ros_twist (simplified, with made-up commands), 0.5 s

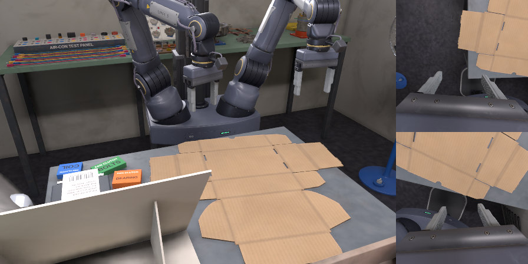R 378 -80 126, 0 0 -100, 42 -91 0, 71. L 424 252 158, 5 0 -100, -1 -100 0, 90. Base. Camera 1225 -289 495, -86 20 -47, 23 97 -1

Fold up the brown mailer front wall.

right_twist: {linear: {x: 0.027, y: 0.014, z: -0.043}, angular: {x: 0.01, y: 0.00, z: 1.25}}
right_gripper: {position: 0.051}
left_twist: {linear: {x: 0.123, y: -0.179, z: -0.052}, angular: {x: -0.01, y: -0.19, z: -0.05}}
left_gripper: {position: 0.090}
cmd_vel: {linear: {x: 0.000, y: 0.000}, angular: {z: 0.000}}
